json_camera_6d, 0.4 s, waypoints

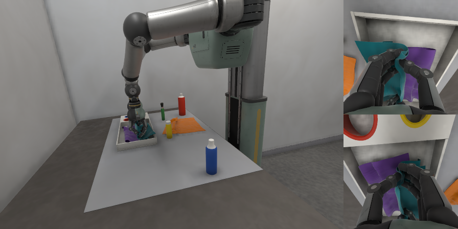R -217 51 1068, 8 95 30, 97 -15 20, 2, tips 0 -7 143, 23 4 144, 0 12 147, -23 5 145. L -174 102 903, 8 95 29, -97 15 -20, 0, tips 0 5 143, 23 -2 144, 0 -12 147, -23 -3 144. Base. Camera 394, -8 -95 -30
{"right": {"position": [-0.217, 0.051, 1.068], "rotation": [-0.237, -0.273, 0.932, 0.968, -0.146, 0.204], "gripper": 0.002, "thumb": [0.000, -0.007, 0.143], "index": [0.023, 0.004, 0.144], "middle": [0.000, 0.012, 0.147], "ring": [-0.023, 0.005, 0.145]}, "left": {"position": [-0.174, 0.102, 0.903], "rotation": [0.229, 0.269, -0.935, -0.970, 0.145, -0.196], "gripper": 0.000, "thumb": [0.000, 0.005, 0.143], "index": [0.023, -0.002, 0.144], "middle": [0.000, -0.012, 0.147], "ring": [-0.023, -0.003, 0.144]}, "base": [0.000, 0.000, 0.000]}

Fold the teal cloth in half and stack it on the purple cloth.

{"right": {"position": [-0.225, 0.052, 1.066], "rotation": [-0.237, -0.273, 0.932, 0.968, -0.146, 0.204], "gripper": 0.000, "thumb": [0.000, 0.002, 0.139], "index": [0.023, 0.003, 0.144], "middle": [0.000, 0.003, 0.144], "ring": [-0.023, 0.003, 0.144]}, "left": {"position": [-0.184, 0.102, 0.900], "rotation": [0.229, 0.269, -0.935, -0.970, 0.145, -0.196], "gripper": 0.000, "thumb": [0.000, -0.003, 0.139], "index": [0.023, -0.002, 0.144], "middle": [0.000, -0.001, 0.143], "ring": [-0.023, -0.002, 0.144]}, "base": [0.000, 0.000, 0.000]}
